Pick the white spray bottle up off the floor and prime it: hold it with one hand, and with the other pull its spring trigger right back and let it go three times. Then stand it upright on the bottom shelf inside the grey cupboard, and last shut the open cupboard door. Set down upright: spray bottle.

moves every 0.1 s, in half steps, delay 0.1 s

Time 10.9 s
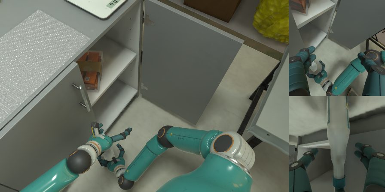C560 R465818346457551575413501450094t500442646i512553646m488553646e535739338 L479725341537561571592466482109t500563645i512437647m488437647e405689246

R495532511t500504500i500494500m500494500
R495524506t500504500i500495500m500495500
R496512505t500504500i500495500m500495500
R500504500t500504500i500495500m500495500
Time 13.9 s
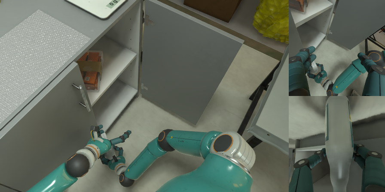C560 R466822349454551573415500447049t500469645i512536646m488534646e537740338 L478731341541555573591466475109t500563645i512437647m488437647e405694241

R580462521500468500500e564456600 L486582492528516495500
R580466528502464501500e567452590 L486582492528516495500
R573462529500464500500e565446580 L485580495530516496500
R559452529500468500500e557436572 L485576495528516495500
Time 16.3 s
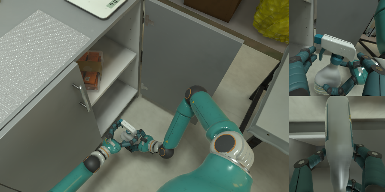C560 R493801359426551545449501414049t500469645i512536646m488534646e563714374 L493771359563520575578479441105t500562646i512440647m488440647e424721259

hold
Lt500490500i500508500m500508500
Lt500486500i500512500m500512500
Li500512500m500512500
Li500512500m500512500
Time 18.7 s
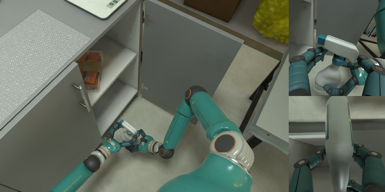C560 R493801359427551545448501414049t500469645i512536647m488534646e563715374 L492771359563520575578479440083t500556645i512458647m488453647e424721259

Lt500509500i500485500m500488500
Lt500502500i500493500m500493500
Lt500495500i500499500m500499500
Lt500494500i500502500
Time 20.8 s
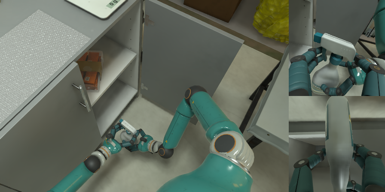C560 R492801360426551545448501414049t500469645i512536647m488534646e563714374 L493771359564520574577477440069t500546645i512460647m488461647e424721259

Lt500482498i500514498m500511498
Lt500501500i500501500m500501500
Ri500476494 Lt500501500i500499500m500499500
Lt500501500i500498500m500499500
Lt500499500i500498500m500502500
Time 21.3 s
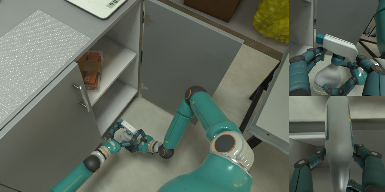C560 R493801359426551545449501414049t500469645i512536647m488534646e563715374 L492771359563520575577479440080t500552645i512457647m488453647e424721259

Lt500503501i500491500m500496500
Lt500509501i500485500m500491500
Lt500509501i500488500m500490500
Lt500503500i500495500m500494500
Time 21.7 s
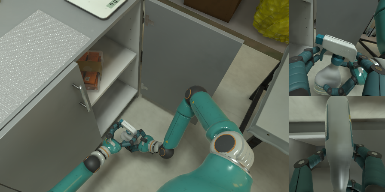C560 R493801359426551545448501414049t500469645i512536647m488534646e563714374 L493771359563520575577479440096t500559646i512446647m488446647e424721259

Lt500497500m500499500
hold
Lm500502500
Lm500501500
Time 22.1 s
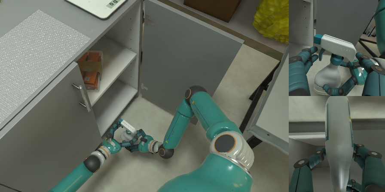C560 R493801359426551545448501414049t500469645i512536647m488534646e563714374 L493771359563520575577479440098t500558646i512443647m488443647e424721259

hold
hold
Lt500492500i500507500m500508500
Lt500489500i500511500m500511500
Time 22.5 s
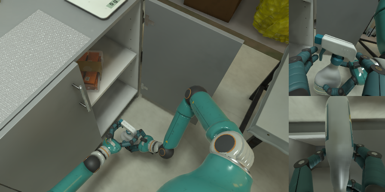C560 R493801359426551545449501414049t500469645i512536647m488534646e563714374 L493771359563520575577479440094t500556646i512445647m488445647e424721259

Lt500490500i500511500m500511500
Lt500502500i500511500m500498500
Lt500506500i500511500
Lt500497500i500502500m500505500
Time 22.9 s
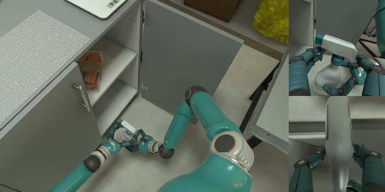C560 R493801359426551545449501414049t500469645i512536647m488534646e563714374 L493771359563520575577479440084t500553646i512455647m488449647e424721259

Lt500479499i500509499m500516499
Lt500466496i500517498m500525498
Lt500466495i500522497m500525498
Lt500465493i500527495m500527496
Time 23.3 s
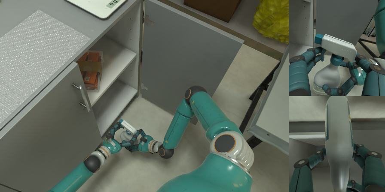C560 R493801360426551545448501414049t500469645i512536647m488534646e563714374 L493771359563520575577478440072t500547646i512458647m488457647e424721259

Lt500465492i500528494m500524496
Lm500520496
hold
Lt500467493
hold
L500500500500500500500
hold
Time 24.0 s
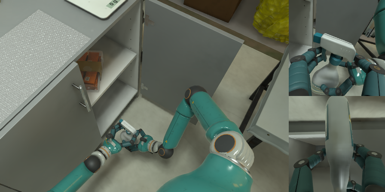C560 R492801360426551545448501414049t500469645i512536647m488534646e563714374 L493771359564520574577477440069t500546645i512460647m488460647e424721259

hold
hold
L500500500500500500500
hold
hold
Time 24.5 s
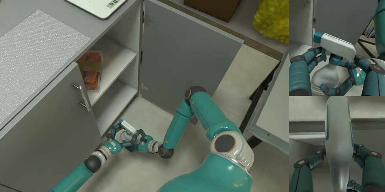C560 R493801360426551545448501414049t500469645i512536647m488534646e563715374 L494771359564520574577475441069t500546645i512460647m488460647e424721259

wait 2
Lt500483498i500514498m500511499
Lt500501500i500501500m500501500
Rt500529490i500475493 Lt500501500i500499500m500499500
Lt500501500i500498500m500499500
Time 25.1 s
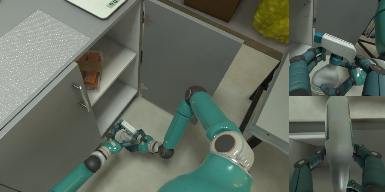C560 R493801359427551545448501414049t500469645i512536647m488534646e563715374 L493771359564520574577476441075t500549645i512458647m488456647e424721259

Lt500501500i500498500m500501500
Lt500504500i500492500m500496500
Lt500512500i500484500m500489500
Lt500513500m500489500
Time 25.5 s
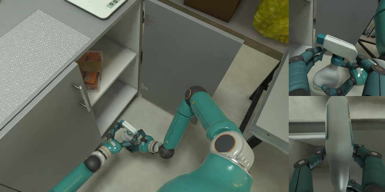C560 R493801359426551545448501414049t500469645i512536646m488534646e563715374 L493771359564520574577476441087t500554645i512451647m488449647e424721259

Lt500505500i500493499m500491499
Lt500498500i500499500m500499500
Li500501500m500502500
hold
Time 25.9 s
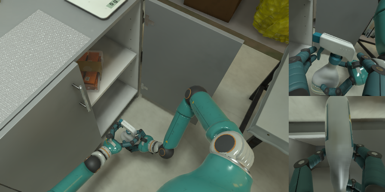C560 R493801359426551545448501414049t500469645i512536646m488533646e563714374 L494771359564520574577476441103t500560645i512441647m488440646e424721259

hold
hold
L486494487504500506500t500509500i500491500m500491500
L469488472t500516500i500484500m500485500
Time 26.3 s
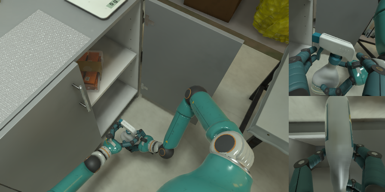C560 R493801359426551545449501414049t500469645i512536646m488533646e563714374 L492771358564520575577478440105t500562645i512440647m488439647e423720258

L450484451
R499496502 L443482432
R492494514500502500500 L441484422i500499500
R480490528499506502500 L446490425498498499500
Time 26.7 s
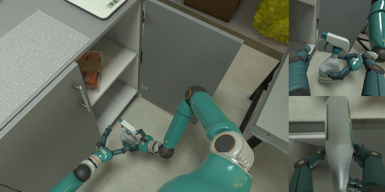C560 R493801360427551545448501414049t500469645i512536646m488533646e563714374 L482768347563521575577479440126t500575645i512426647m488426646e416716249

R468486551499510502500 L465500442495498498500
R458484569500514500500e479480508 L485510460493498497500
R448482580500514500500e471478506 L498508481495498498500
R445482583500514500500e470480504 L501504494
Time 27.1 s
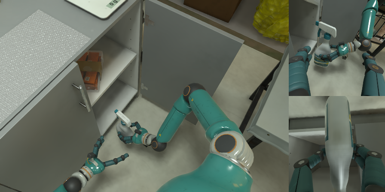C560 R485799372430551550442500419049t500469645i512536646m488533646e561712375 L476769335562523575578475443126t500576645i512426647m488426646e411711238

R443484586500514500500e469484501
R442486584500512500500e466488498
R438484582500510500500e465494495
R438486582500510500500e458494492
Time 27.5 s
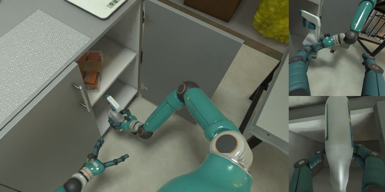C560 R472797391435551557434500425049t500469645i512536646m488533646e554708375 L476769335562523575578475443126t500575645i512426647m488426646e411711237

R435488576500508500500e451498487
R436490568500506500500e449506481
R444492551500504500500
R456500535
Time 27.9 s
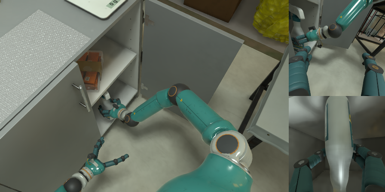C560 R458795406438551560430500429049t500469645i512536646m488533646e544708372 L476769335562523575578475443126t500575645i512426647m488426646e411711238

R475512517
R492522507
R502518501
hold
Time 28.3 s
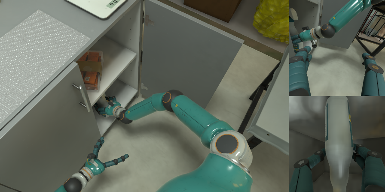C560 R454799410439551560430500429049t500469645i512536646m488533646e539713367 L476769335562523575578475443126t500575645i512426647m488426646e411711238

hold
hold
R500496500
hold
R500498500
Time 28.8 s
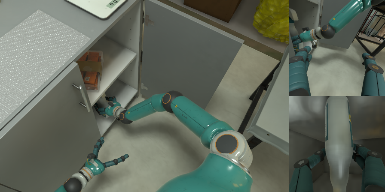C560 R454800410439551560430500429049t500469645i512536646m488533646e539714367 L476769335562523575578475443126t500575645i512426647m488426646e411711238

R500502500
R501506498
R501508498
R500508500
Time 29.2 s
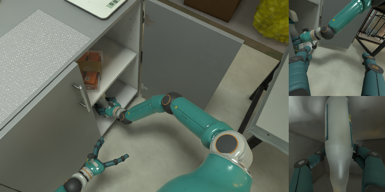C560 R454801410439551560430500429049t500469645i512536646m488533646e538715366 L476769335562523575578475443126t500575645i512426647m488426646e411711238

R500508500
R501510498
R501496498500500500500
hold
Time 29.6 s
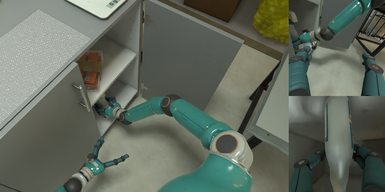C560 R453802410439550561430500429049t500469645i512536646m488533646e538716364 L476769335562523575578475443126t500575645i512426647m488426646e411711238

hold
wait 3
R500500500t500524493i500481495m500480495
Rt500509498i500492499m500492499
Rt500499500i500501500m500501500
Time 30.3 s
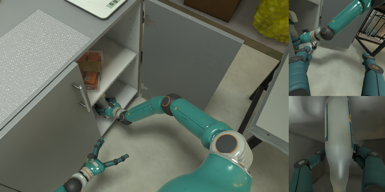C560 R453802410439550561430500429050t500468645i512536646m488534646e538716365 L476769335562523575578475443126t500575645i512426647m488426646e411711238

Rt500498500i500502500m500502500
Rt500498500i500503500m500503500
Rt500497500i500504500m500504500
Rt500489500i500508500m500508500
Rt500490500i500506500
Rt500493500i500502500
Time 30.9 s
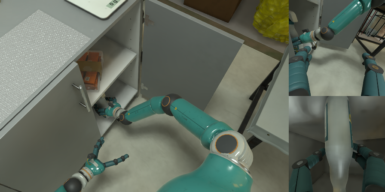C560 R453802410439550561430500429061t500462645i512541646m488539646e538716365 L476769335562523575578475443126t500575645i512426647m488426646e411711238

Rt500498500
hold
hold
R508498493t500492500i500507500m500507500
R516496483t500484500i500515500m500516500
